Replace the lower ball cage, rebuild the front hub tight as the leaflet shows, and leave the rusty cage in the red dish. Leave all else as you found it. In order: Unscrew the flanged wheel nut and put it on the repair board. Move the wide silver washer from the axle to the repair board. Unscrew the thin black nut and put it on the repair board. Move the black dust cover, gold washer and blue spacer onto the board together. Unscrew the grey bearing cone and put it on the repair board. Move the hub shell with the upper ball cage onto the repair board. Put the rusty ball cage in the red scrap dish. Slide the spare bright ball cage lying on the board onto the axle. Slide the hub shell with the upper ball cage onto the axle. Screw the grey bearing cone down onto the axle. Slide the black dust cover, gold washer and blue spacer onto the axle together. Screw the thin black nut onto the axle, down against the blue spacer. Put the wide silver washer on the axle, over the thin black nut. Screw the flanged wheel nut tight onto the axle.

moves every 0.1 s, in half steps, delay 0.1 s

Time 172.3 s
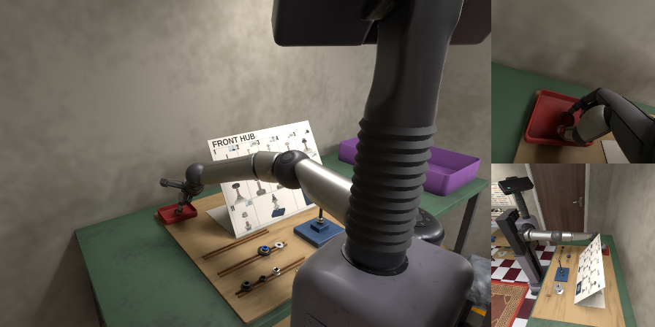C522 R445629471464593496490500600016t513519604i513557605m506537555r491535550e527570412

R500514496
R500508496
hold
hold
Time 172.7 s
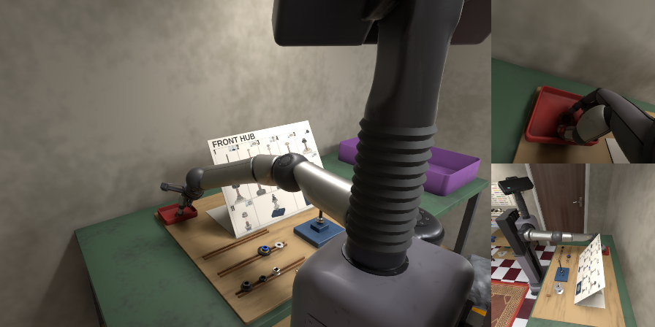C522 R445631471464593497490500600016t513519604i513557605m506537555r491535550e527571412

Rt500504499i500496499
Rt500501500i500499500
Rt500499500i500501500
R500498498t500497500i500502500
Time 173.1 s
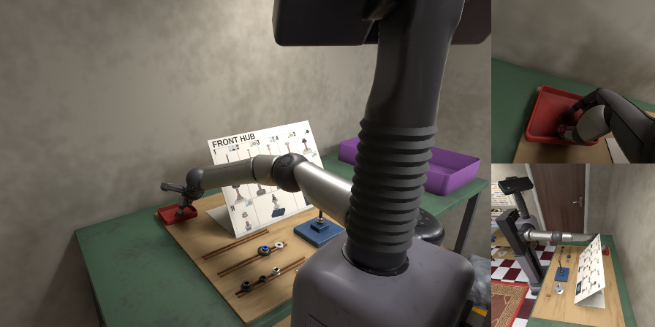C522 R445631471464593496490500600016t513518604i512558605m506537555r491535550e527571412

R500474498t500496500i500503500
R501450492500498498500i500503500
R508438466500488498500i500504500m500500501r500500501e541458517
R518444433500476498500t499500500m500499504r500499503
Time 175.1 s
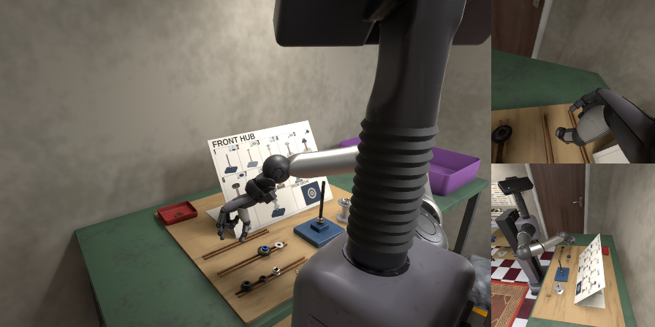C522 R496613407496596472401499512022t512515604i512563605m505537562r491534555e595566411

R624524470502442498500
R627530482502444498500
R627534494500446500500
R624536500500450500500
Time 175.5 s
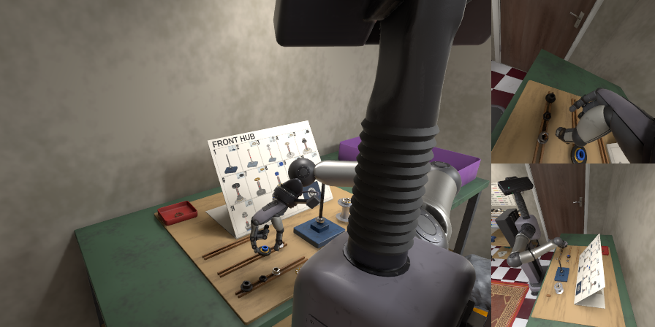C522 R517617403505596474402499479022t512515604i512563605m505537562r491534555e609577402

R610534501500456500500
R590528502502464498500
R556518500500476498500
hold
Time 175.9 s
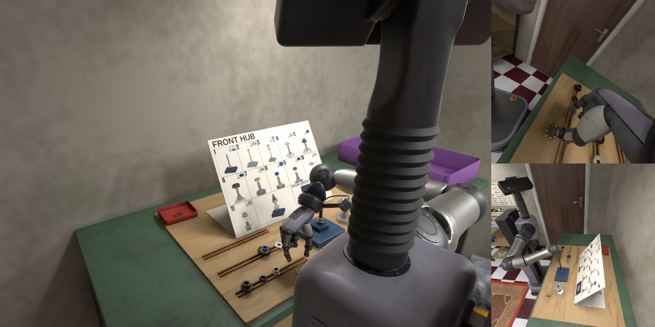C522 R534622403510597477409499459022t512515604i512563605m505537562r491534555e616583393

R508502501
hold
hold
hold
hold
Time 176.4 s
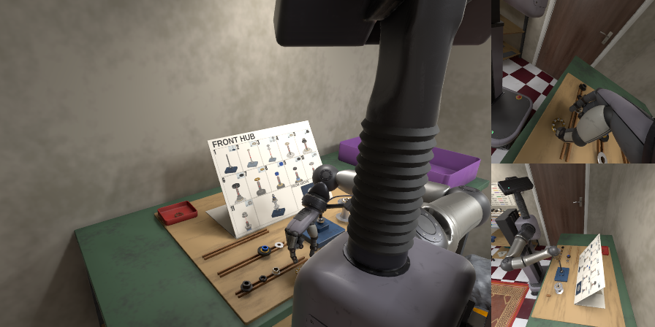C522 R535623403511597476410500457022t512515604i512563605m505537562r491534555e616583393

hold
R496500502
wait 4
Rt500499500i500501500
Rt500494501i500507501
Rt500485501i500517500
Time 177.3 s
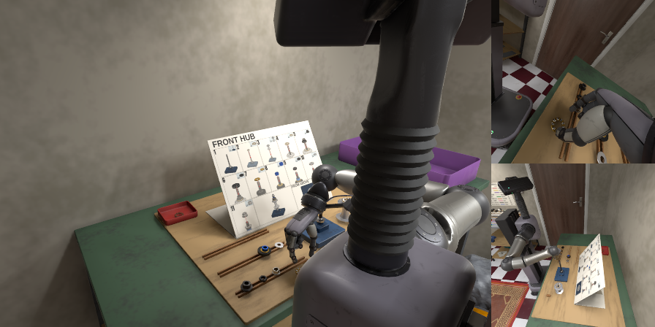C522 R535623404511597476410500457023t512515604i512564605m505537562r491534555e615583394

Rt500478500i500522499
Rt500480498i500518497
hold
Ri501503499
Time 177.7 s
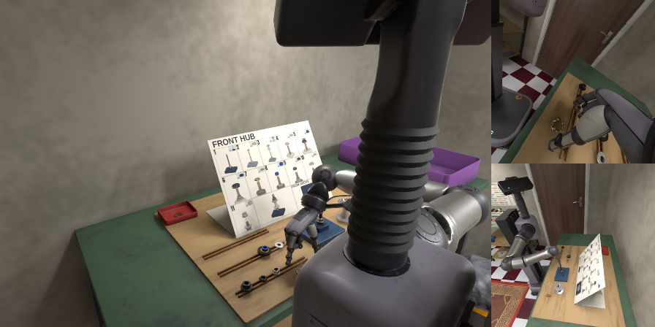C522 R535623404511597476410500457056t512493604i512586605m505537562r491534555e615583394

hold
hold
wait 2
R496516496t500506501i499496501
R494532496t500510499i499490496
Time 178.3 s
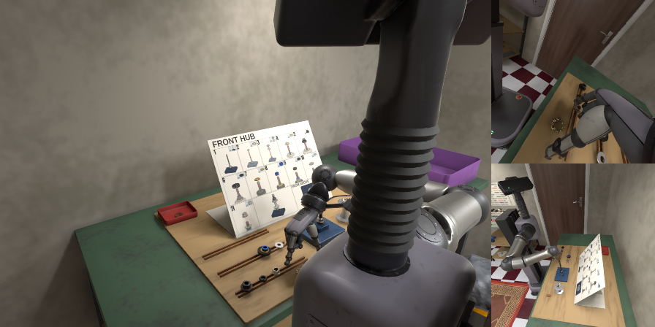C522 R535623404511597476410500457059t512490603i513587605m505537562r491534555e615583394

R494542496t501514493i500488491
R496544496t500513488i500490489
R496542498t500510488i501491489
R498538498502500500500t500506495i500497497
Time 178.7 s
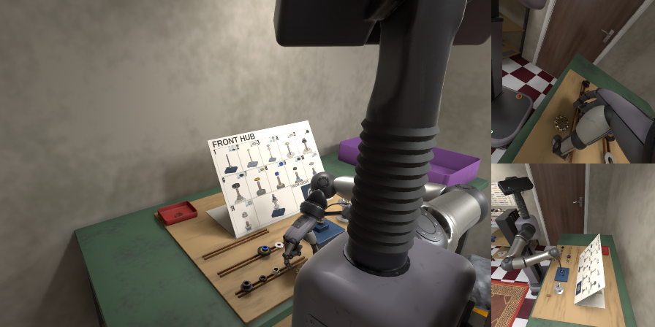C522 R534630403511596476410500457035t513506596i513572596m505537562r491534555e615583394

R498530498t500503500i500497499m500500499r500500499
R498522498t500500499i500500498m500500501r500500501
R498516498t500503497i500498497
R498510500t500503497i500498498m500500501r500500501
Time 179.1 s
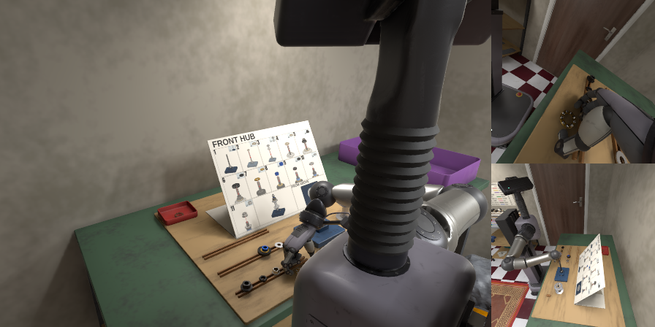C522 R534635403511597477410500457030t513510593i513568593m505537562r491534555e615583395

Rt500501499i500500499
Rt500503499i501496499m500500498r500500498
Rt500503500m500500497
Rr500500497
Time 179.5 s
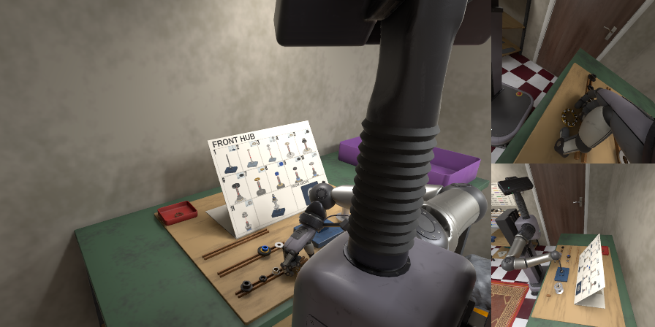C522 R534636403511597477410500457025t513513590i513565591m505537562r491534555e615582395

Rt501499501i500501501m500500501r500500501
Ri499502501
Rt500503500i500496501
Rt500504500
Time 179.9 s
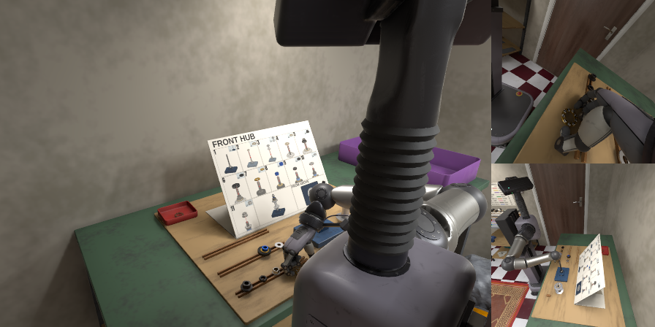C522 R534636403511597477410500457024t514514590i513564591m505537562r491534555e615582395

hold
Rt500503500i501495500
Ri501495500
Rt500502500i500495500
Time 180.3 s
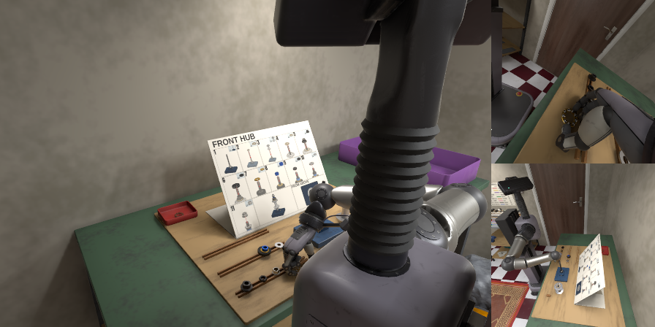C522 R534636403511597477410500457017t514518590i514558592m505537562r491534555e615582395

Rt500499500i500499500
Rt500502499i500498498m500500498r500500498
R498496500t500503499m500500497
R498490498t500505499i501496499r500500498
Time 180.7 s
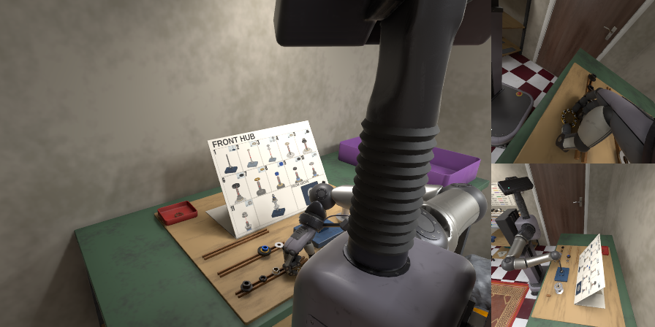C522 R534636403511597477410500457016t514519590i514557591m505537560r491534554e615582395

R498482498m500500497r500500498
R498478498t500501500i500497500r500500498
R498476500m500500497r500500498
R500474500r500501498
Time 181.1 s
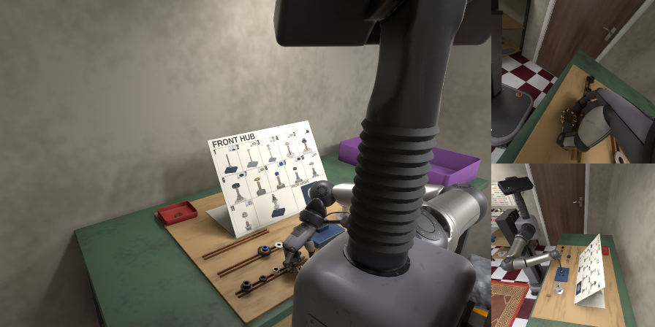C522 R534633403511597477410500457015t514519591i514557592m505537557r491534552e615583394

R503468508498510500500m500500499
R512458525496528500500m500500501
R521448543492548499500
R528440558492562499500
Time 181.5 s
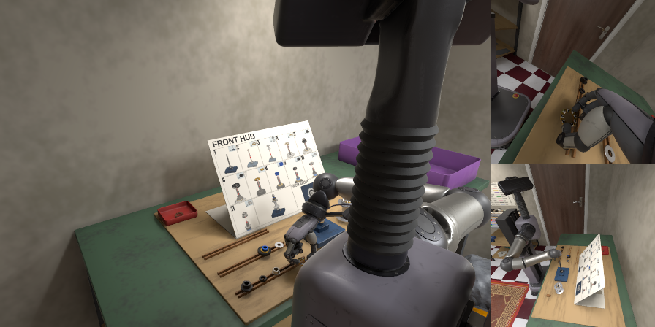C522 R535626407508596474405499469015t514519591i514557592m505537557r491535550e617585391

R530434564490568499500
R532432564490570499500
R532430564490572499500
R534430564490572499500
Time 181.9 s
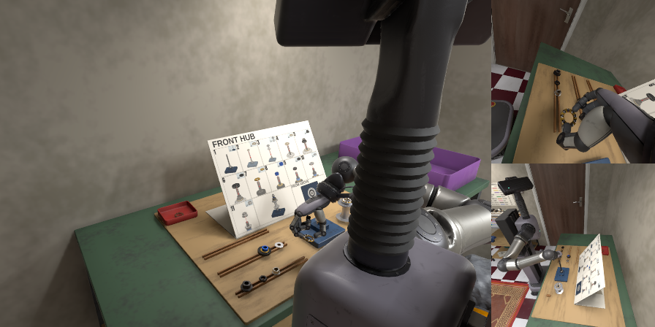C522 R541615417496594467400499509015t514519591i514557592m505537557r491535550e621588384

R534430566490572499500
R534432564492572501500
R532432564492572503500
R532432562494572506500
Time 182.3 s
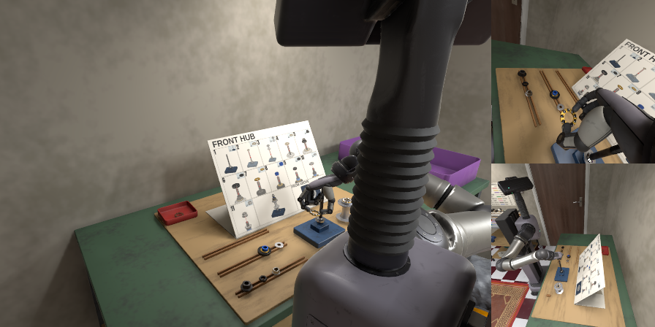C522 R546604428481593467413500549015t514519591i514557592m505537557r491535550e622589381

R532430562494572508500
R532430562494572508500
R530434560494568508500
R530442556496562506500
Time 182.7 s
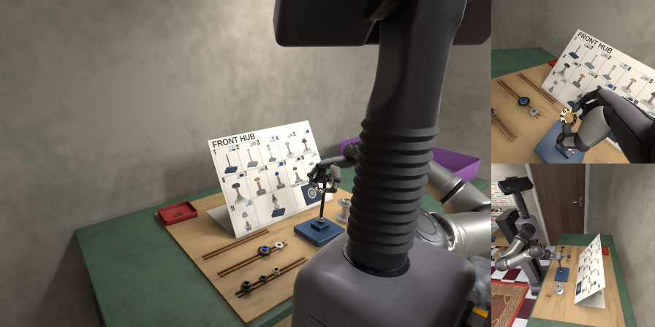C522 R551592439465590475441499580015t514519591i514557592m505537557r491535550e623588381

R522456539496546504500
R509474521498528502500
hold
hold
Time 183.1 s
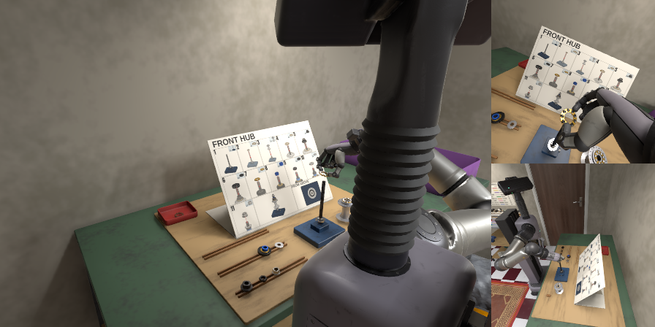C522 R554586445459589481459500591015t514519591i514557592m505537557r491535550e622586382

hold
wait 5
R500514500
R502530502
R502546502
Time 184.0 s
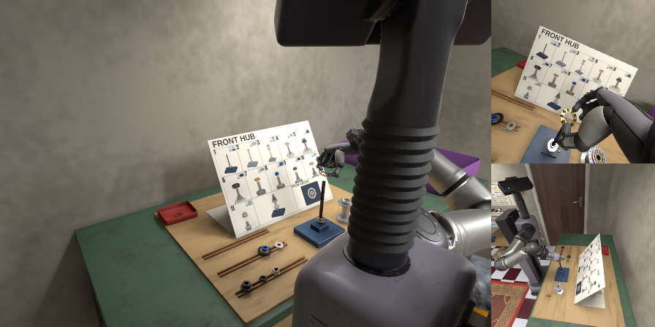C522 R554588445459589481459500591015t514519591i514557592m505537557r491535550e623587381

R500556500
R498570500
R498582498
R498594498
